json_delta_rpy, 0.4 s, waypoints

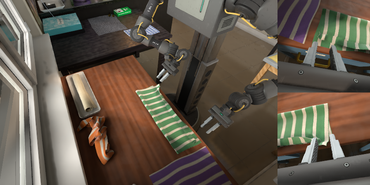R 282 20 874, 74 -3 -67, -4 -100 0, 28. L 296 446 873, 74 -3 -67, -4 -100 0, 29. Camera 783 602 1606, -32 -57 -76, -86 51 -1

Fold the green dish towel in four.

{"right": {"position": {"x": -3.8, "y": 0.5, "z": 1.6}, "rotation": {"roll": -12.0, "pitch": 4.6, "yaw": 12.6}}, "left": {"position": {"x": 9.6, "y": 1.9, "z": 1.4}, "rotation": {"roll": 9.1, "pitch": 8.2, "yaw": -12.6}, "grip": 0.29}}
